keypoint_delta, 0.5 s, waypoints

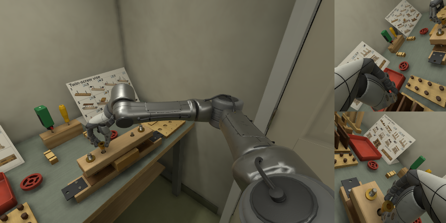R -258 441 478, -3 100 -2, -97 -2 23, 22, tips 15 30 134, 26 68 136, 7 69 135, -12 47 60. L -517 367 152, 0 100 0, 34 0 -94, 0, tips 18 -45 134, 26 -55 135, 6 -53 135, -11 -45 65. Base. Head -40 31. Camera 1420, 0 52 85, 100 0 0

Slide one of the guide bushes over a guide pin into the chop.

R500508501484501503514501496t501508498i499494498m500496499r500500500 L500500500t500497499i499502499m500500500r500500500 B500500500 E500500
